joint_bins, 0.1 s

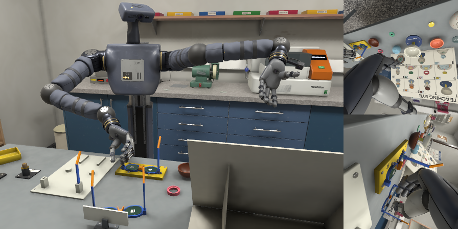R joints 67 21 -90 88 7 -36 -5, 663 31 58, 89 -11 -44, 8 99 -8, 17, tips 15 31 124, 21 63 125, 4 63 125, -12 64 122, -27 66 109. L joints 100 15 86 63 133 102 -55, 639 586 308, 99 -2 -15, 14 47 87, 96, tips 15 12 123, 21 -106 124, 4 -106 125, -13 -107 122, -28 -104 102. Torso joints 708. Base. Camera 1429 229 462, -96 -1 -29, -2 100 0

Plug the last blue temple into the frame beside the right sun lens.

129 135 128 124 132 137 126 46 128 128 128 128 128 128 128 128 128 128 128 128 128 128 128 128 128 128 128 128 128 128 255 128 128 128 128 128 128 128 128 128 128 128 128 128 128 128 128 128 128 128
